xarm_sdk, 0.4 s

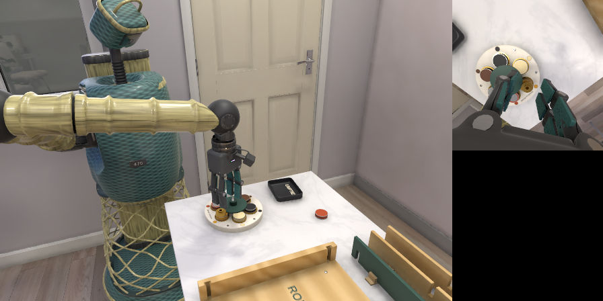R 570 219 104, 0 -1 -100, 45 -89 1, 46. Camera 1235 9 574, -86 28 -43, 33 94 -6
arm.set_servo_cartesian([570.2, 219.1, 104.0, 179.5, 0.1, 27.0])
arm.set_gripper_position(349)

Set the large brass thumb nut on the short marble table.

arm.set_servo_cartesian([569.4, 218.9, 104.4, 180.0, 0.1, -18.9])
